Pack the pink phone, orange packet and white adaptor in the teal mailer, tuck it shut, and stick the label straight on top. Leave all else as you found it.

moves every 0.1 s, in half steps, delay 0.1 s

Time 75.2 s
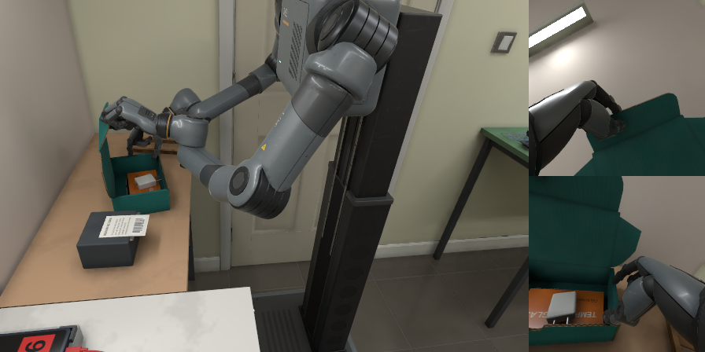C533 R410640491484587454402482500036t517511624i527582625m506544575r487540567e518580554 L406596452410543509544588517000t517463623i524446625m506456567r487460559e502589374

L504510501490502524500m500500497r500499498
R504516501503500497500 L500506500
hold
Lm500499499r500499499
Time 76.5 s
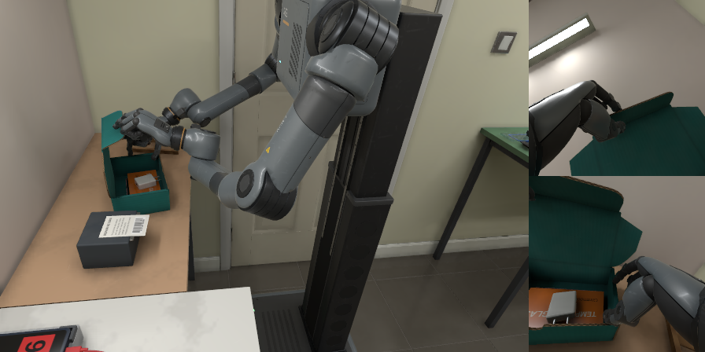C533 R411640491484588454402482500035t517511624i527582625m506544575r487540567e518580554 L413604455410543509544588517003t517466623i525437626m506456563r487458556e505591376

L507546504510500473500t500515500i501487497m500500508r500501508
L501546501510500473500t500513500i501488497m500501507
Ri500497500 L496546499510500476500t500507500i501492498m500500505r500500505
L497540497508500477500t500503500m500500503r500500503e507502499
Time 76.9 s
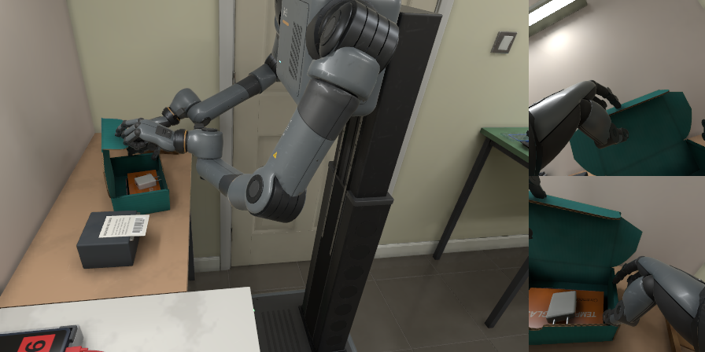C533 R411640491484588454402482500036t517511624i527582625m506544575r487540567e518580554 L415613456419557513558578522027t517481623i527419623m506457572r487460564e510593377

L504534496508502480500i500504500
L524526490510502482500i499508501m500500501
Ri500497500 L544520484513504479500i499511501
Ri500497500 L555514478517504477500i499510501
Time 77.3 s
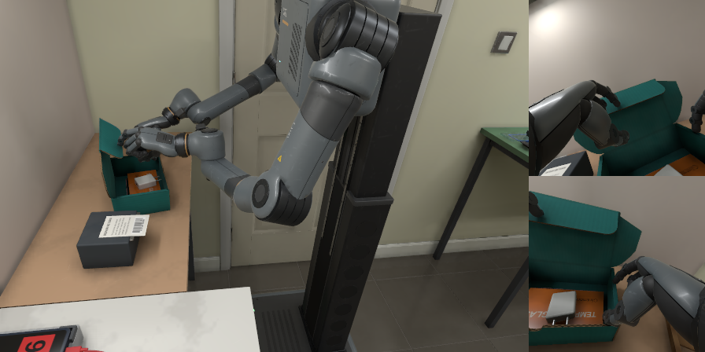C533 R410640491484588454402482500036t517510624i527582625m506544575r487540567e518580554 L419618454427566518568568526029t517483623i527418623m506457574r487460566e513594375

L553514471518504476500i499508501
L535512459521502476500i500502501
Rt498498499i500497500 L515512445524498473500i500499501e533488452
L499512435524496473500e526482450
